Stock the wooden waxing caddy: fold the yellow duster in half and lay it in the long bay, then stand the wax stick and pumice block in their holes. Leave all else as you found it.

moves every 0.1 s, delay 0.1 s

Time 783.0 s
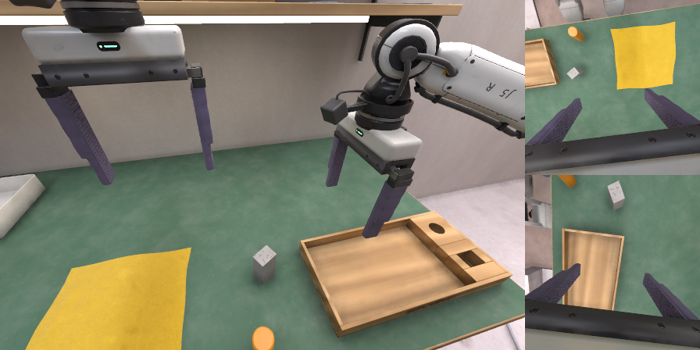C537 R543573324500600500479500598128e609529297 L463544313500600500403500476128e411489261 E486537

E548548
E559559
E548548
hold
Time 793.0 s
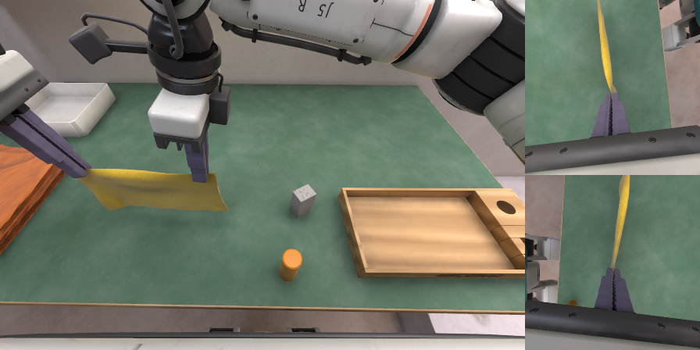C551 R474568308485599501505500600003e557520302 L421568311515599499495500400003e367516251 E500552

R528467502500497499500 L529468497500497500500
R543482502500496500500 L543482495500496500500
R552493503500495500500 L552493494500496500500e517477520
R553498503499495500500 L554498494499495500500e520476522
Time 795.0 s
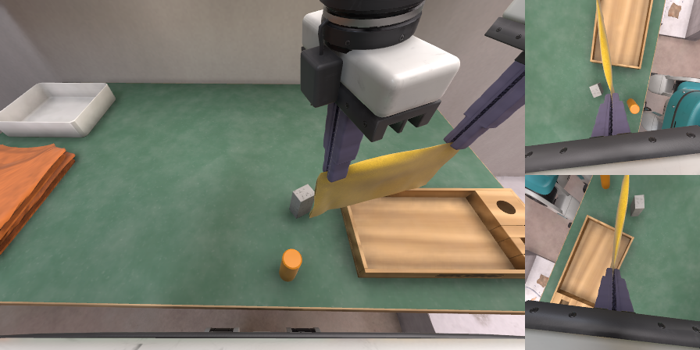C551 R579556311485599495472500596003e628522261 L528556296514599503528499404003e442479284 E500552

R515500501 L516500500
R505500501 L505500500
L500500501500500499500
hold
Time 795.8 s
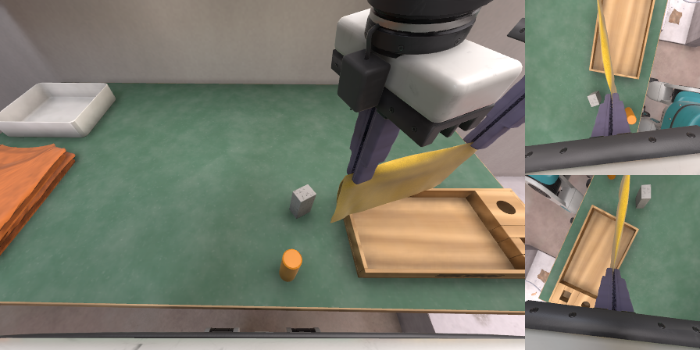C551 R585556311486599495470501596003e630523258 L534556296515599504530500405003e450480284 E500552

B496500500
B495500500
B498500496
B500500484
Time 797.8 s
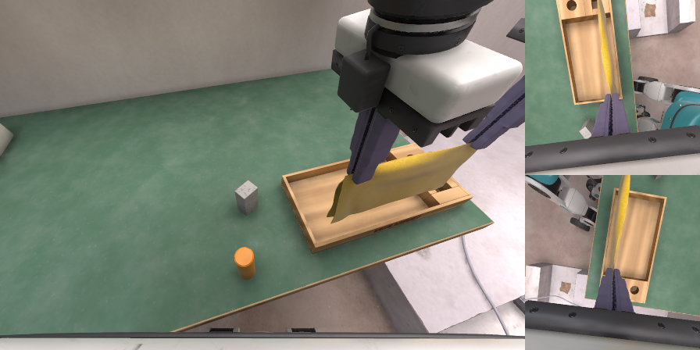C551 R585556311486599495470501596003e630523258 L534556296515599504530500405003e450480284 E500552

hold
hold
hold
hold
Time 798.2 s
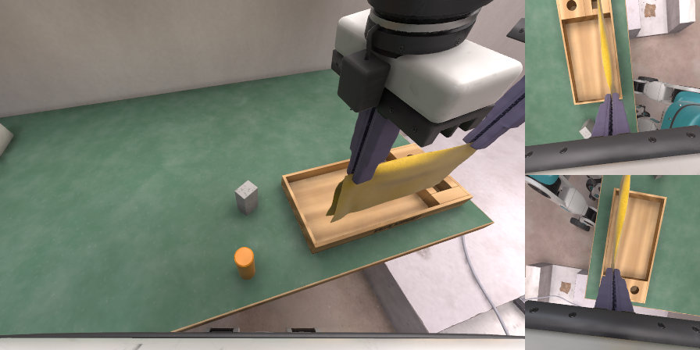C551 R585556311486599495470501596003e630523258 L534556296515599504530500405003e450480284 E500552

hold
hold
hold
hold
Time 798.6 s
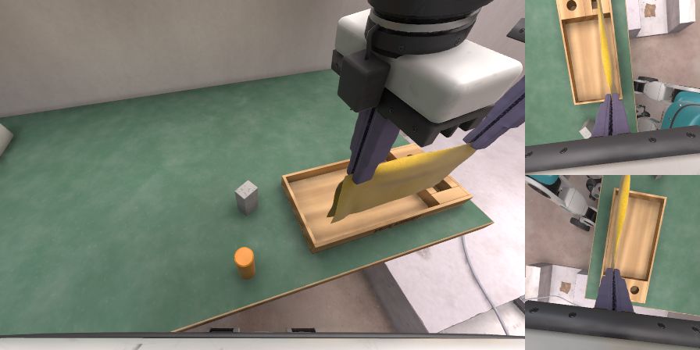C551 R585556311486599495470501596003e630523258 L534556296515599504530500405003e450480284 E500552

hold
hold
hold
R502512499 L502512500500501500500
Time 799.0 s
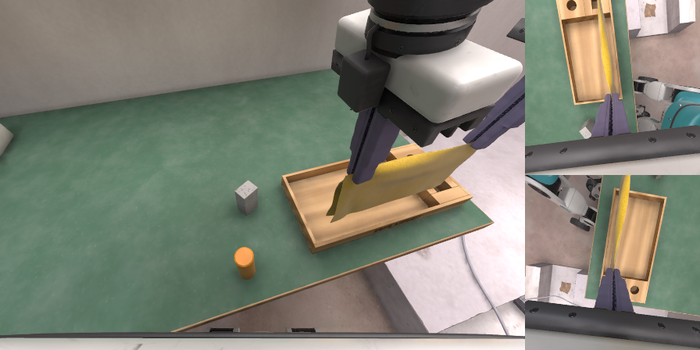C551 R585556311486599495470501596003e630523258 L534556296515599504530500405003e450480284 E500552

R503525498500501500500 L504525499
R504532498 L504533499500501500500
R503533499501501501500 L502533500
R499531505 L499532505
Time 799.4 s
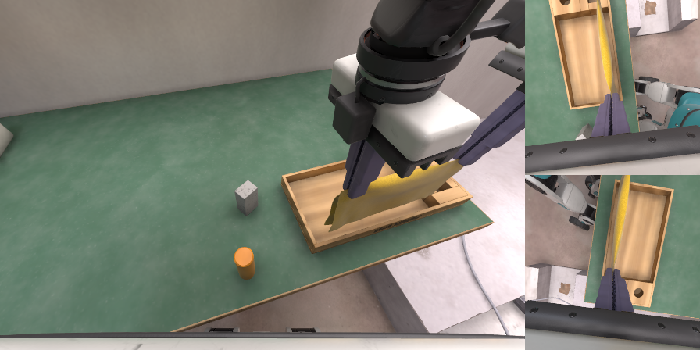C551 R586567311486599495471501596003e632526255 L535567296514599504529500404003e452483286 E500552

R497529511 L497530511
R494528517 L495527518
R493526522 L493525522
R493524524 L493524524
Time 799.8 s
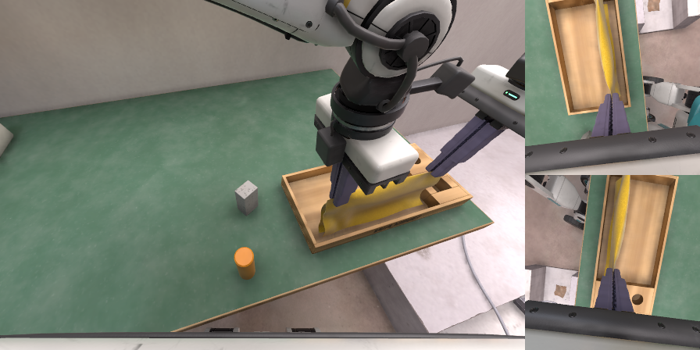C551 R584579316485599496472500596003e632529255 L534579301514599504528500404003e453488290 E500552

R493523523 L493523523
R493523523 L493523523
R493523522e491503518 L493523523
R493523523 L493523523
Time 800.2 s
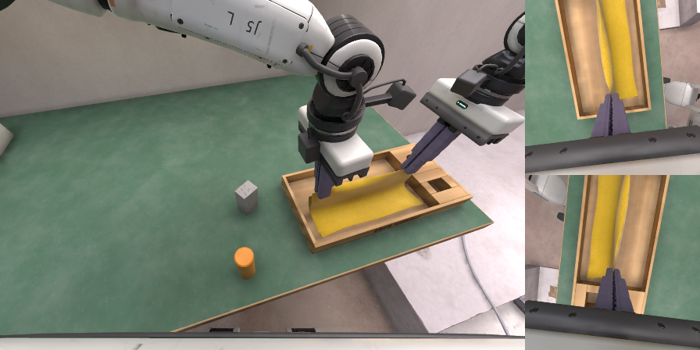C551 R581590326485599495472500596003e628532263 L531590311514599504528499404003e452496295 E500552

R494522522 L493522522e501513506
R494520520 L494520520
R495517517 L495517516
R497510510 L497510510
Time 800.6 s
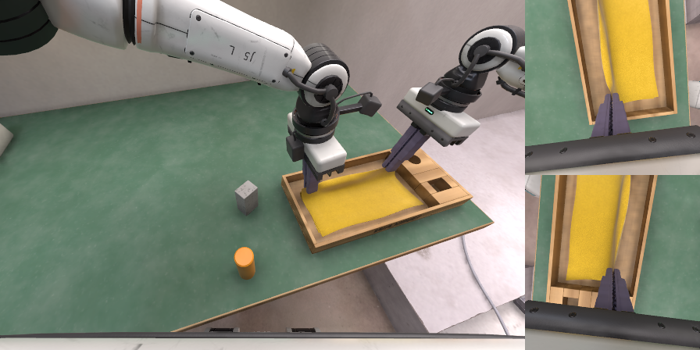C551 R579599336485599495472500596003e623534271 L528599320514599504528499404003e452502298 E500552

R499503503
hold
hold
R500500500500500499525 L500500500500500500525
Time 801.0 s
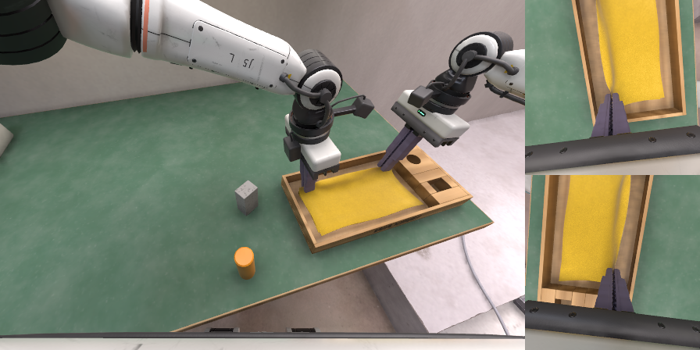C551 R578601337485599496472500596003e622535273 L527601322515599504529500404003e452504299 E500552

hold
hold
hold
hold
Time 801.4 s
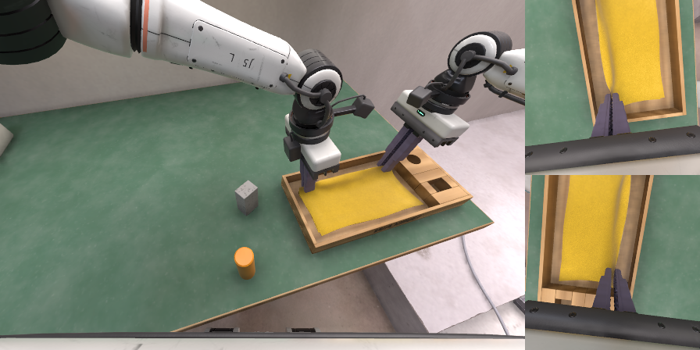C551 R578601337486599496472500596018e622535273 L527601322515599504529500404009e452504299 E500552

hold
R500498500 L500498500
R500487500 L500486500
R500474500 L500472500
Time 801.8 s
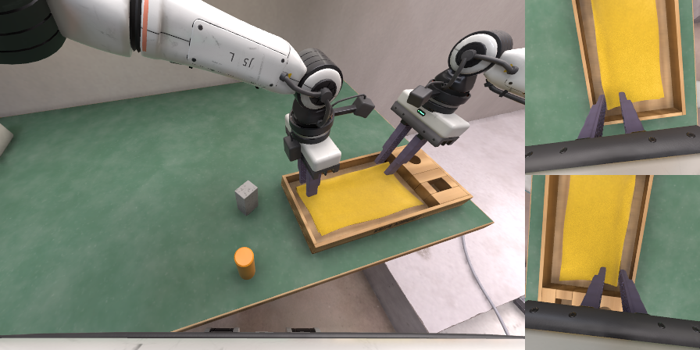C551 R578600337486599496472500596028e622535273 L527600322514599504529499404028e452504299 E500552

R499462499 L497459500
R495457497500500500503 L492454500500500501503
R484461489 L477461499
R473471481500500499506 L461473499500500502507
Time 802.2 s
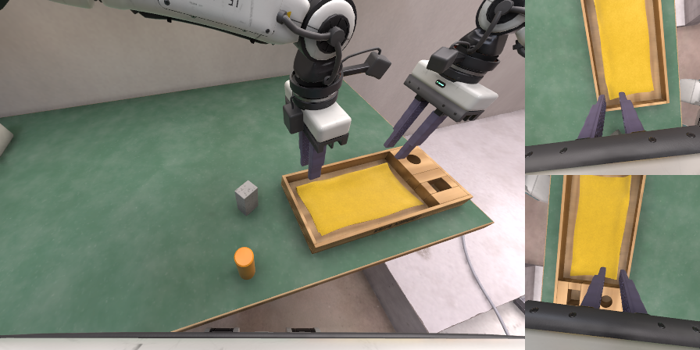C551 R576583336486599496472500596028e621530273 L525582322514599504528500404028e448497296 E500552

R464485475500500498500 L450485500499500502500
R460496472500500498510e496494504 L446494500499500502503e457492492
R458501471500500498500 L445498501499500502500e457494489
R458501470500500498513 L444498500499500503504e457497488
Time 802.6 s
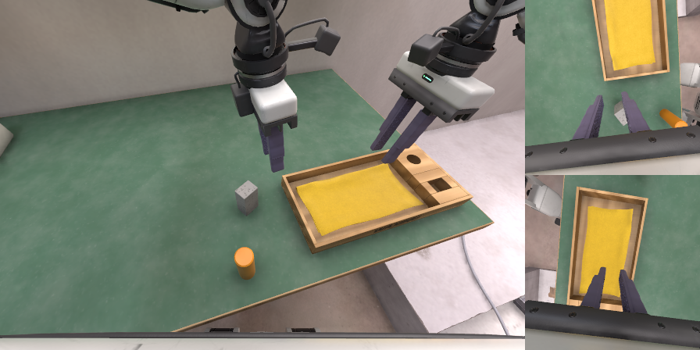C551 R561578325489599497472500596034e620527274 L503576322512599504529501404038e430491292 E500552

R458501470500500498500 L444499500499500503500e458500486
R458501471500500499503 L444499500499500503503e459501484
R458501471500500499500 L444498500499500503500e460503482
R458501470500499499503 L444498500499500503503e462505481
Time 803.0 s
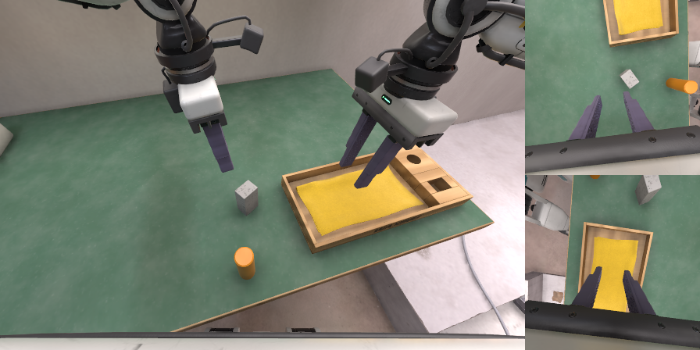C551 R542578312492600498472500596044e615525280 L479576323509600503529501404045e411491286 E500552

R458501470500499498500 L444498500499500503500e464506479
R458501471500500498503 L445498500499500503504e466508478
R458501471 L445498500e468509477
R458501471500500499504 L444499500499500503503e470510476
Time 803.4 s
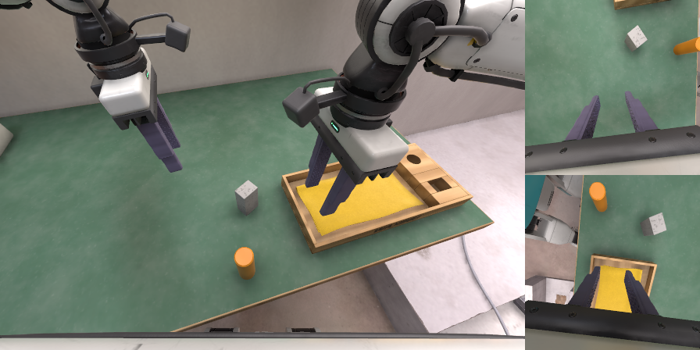C551 R524579300496600499472500596050e602522290 L454575323506600502528500404052e394494277 E500552

R458501470501500498500 L444498500499500503500e471517478
R458501470501500498503 L444498500499500503504e472522479
R458501471500500499500 L445498501499500503500
R461501472500500499500 L447498501
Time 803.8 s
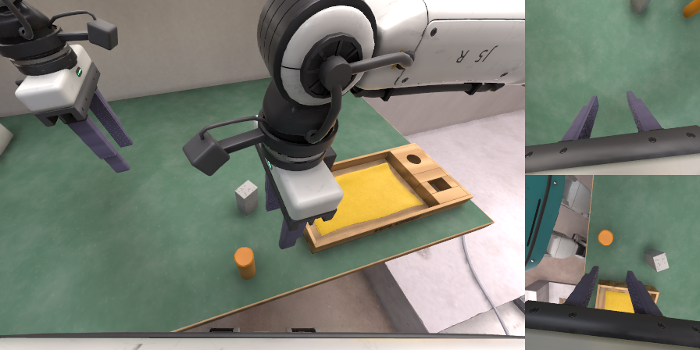C551 R505579287499600500472500596057e583517298 L430574323503600501528500404059e380501267 E500552

R468500477500500499500 L456499500500500503500
R476500484 L468499500
R488500492 L483499500
hold
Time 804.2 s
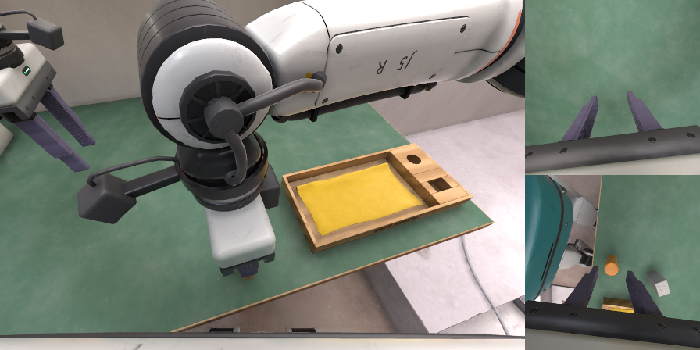C551 R492579278501600500472500596057e564514301 L413573323501600501528501404059e373507259 E500552

R500500500
hold
R500502500
R500509500
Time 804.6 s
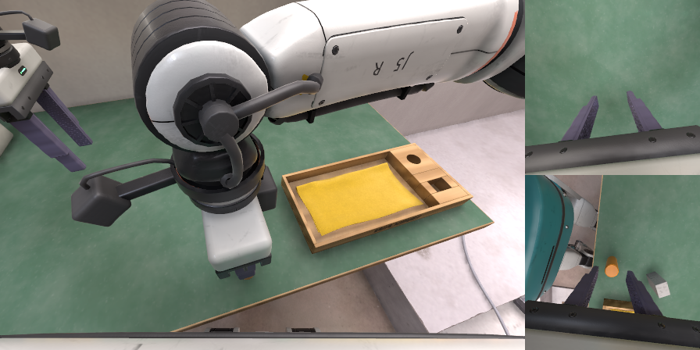C551 R492579278500600500472500596057e563514301 L413573323500600501528501404059e373507259 E500552

R501518500
R501524500
R501526500
R500523500
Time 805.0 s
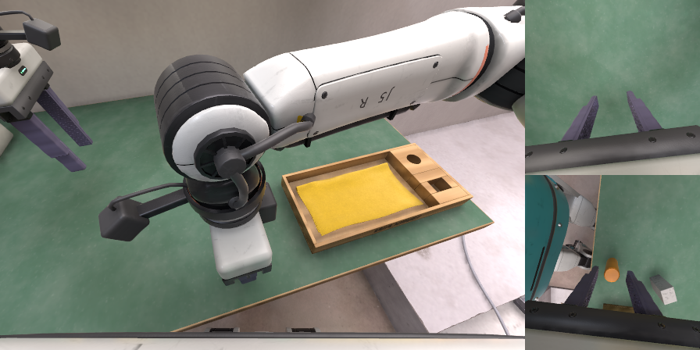C551 R492588278500600500472500596057e563518302 L413573323500600501528501404059e373507259 E500552

R500519500500500500460
R500511500500500500460
R500504500500500500460
R500501500500500500460
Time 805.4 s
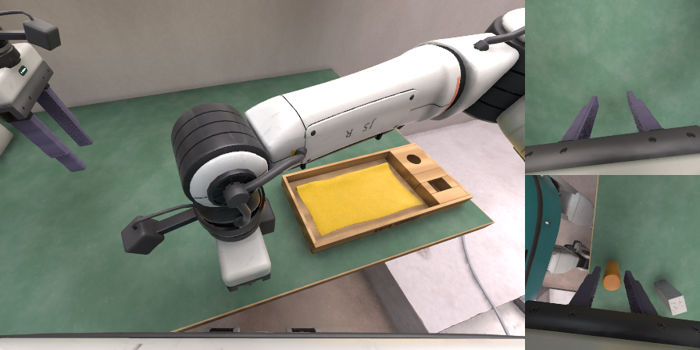C551 R492594278500600500472500596038e563522303 L413573323500600501528501404059e373507259 E500552

R500500500500500500469
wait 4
R500487500
R502473501
R510466506
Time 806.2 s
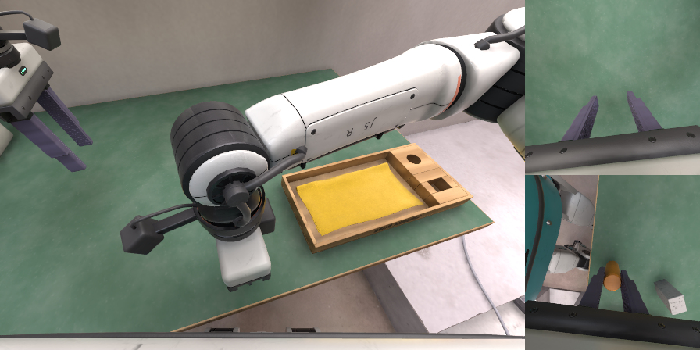C551 R492592278500600500472500596031e563521302 L413573323500600501528501404059e373507259 E500552

R520466513500500500500
R532476520
R541490525
R545498527
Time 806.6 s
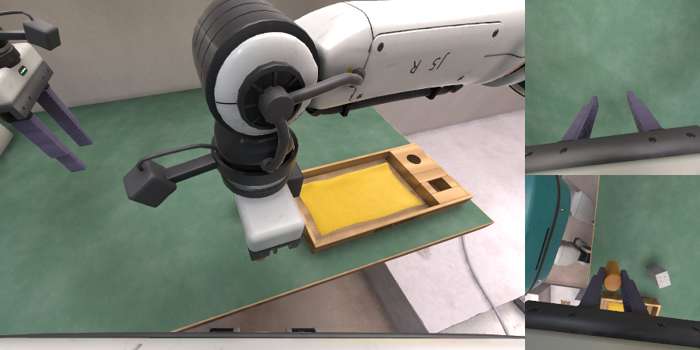C551 R501579283500600500472500596031e574516300 L413573323500600501528501404059e373507259 E500552

R545500528
R544500528e544504482
R544500528
R545499528
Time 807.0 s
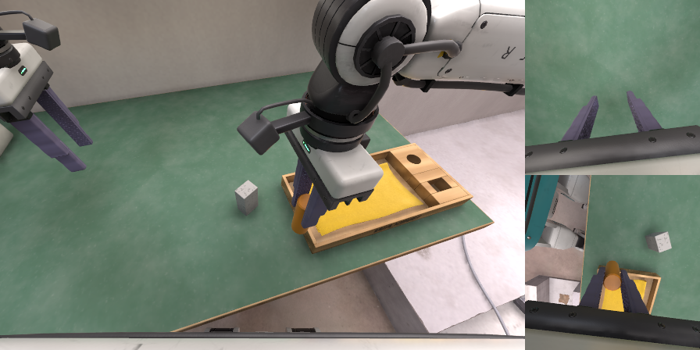C551 R520579295499600500472500596031e595519294 L413573323500600501528501404059e373507259 E500552

R545500528
R545500529
R545500528
R544500528
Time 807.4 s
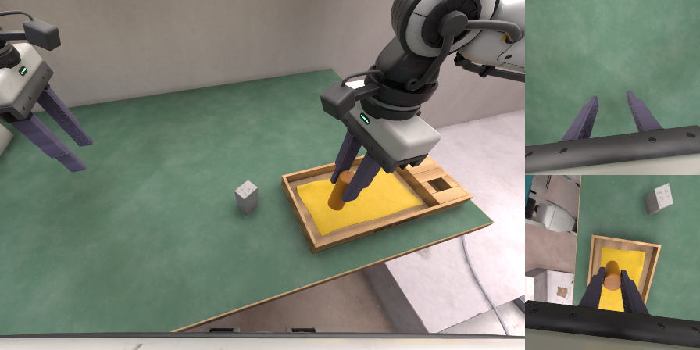C551 R540579307499600500472500596031e611523284 L413573323500600501528501404059e373507259 E500552

R544500528
R545500528
R545500528
R545500528e510501488
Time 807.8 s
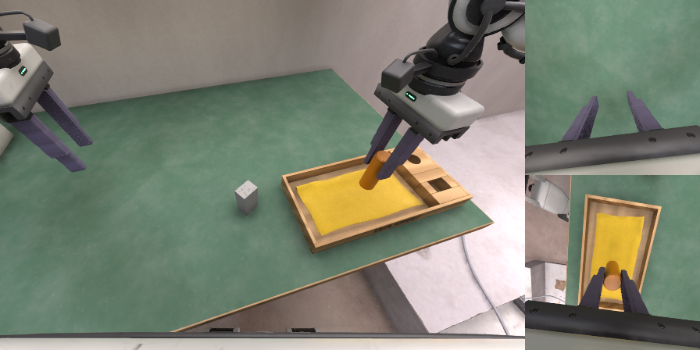C551 R560579319499600499472500596031e619525275 L413573323500600501528501404059e373507259 E500552

R544499528e507498491
R544499528501500500500
R544500529
R545501528
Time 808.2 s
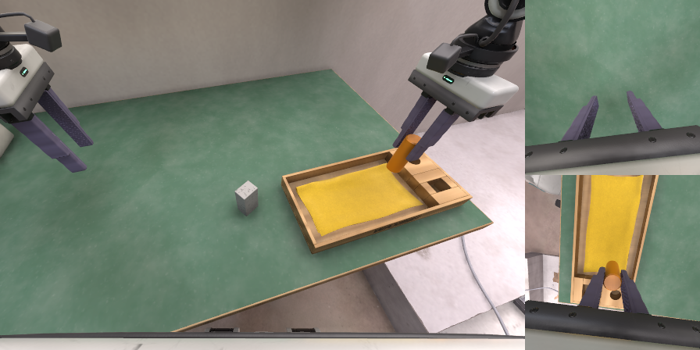C551 R580579331499600500472500596031e623526271 L413574323500600501528501404059e373507259 E500552

R542502526
R528509519
R514515510
R505511504
